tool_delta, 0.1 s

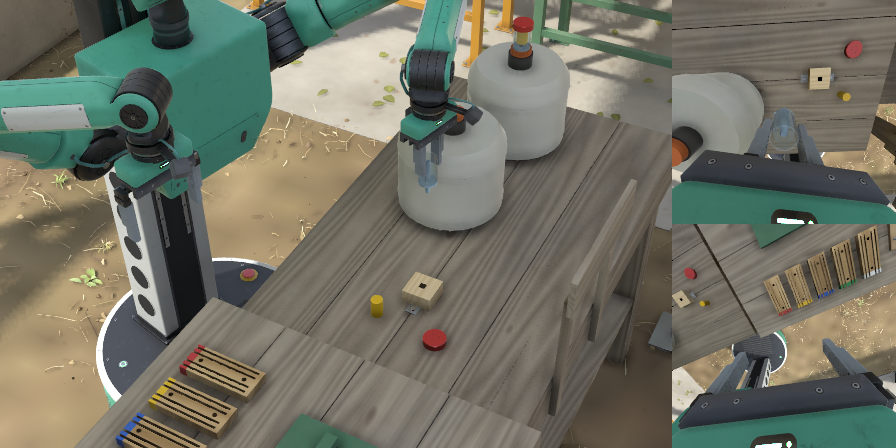R -305 1015 1196, 0 100 0, -69 0 -72, 110. L 123 1214 1551, 0 100 0, -69 0 -72, 36. Camera 1455, -3 66 75, 100 4 0

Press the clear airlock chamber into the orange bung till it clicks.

R500500500500500500500 L475465470501499500464
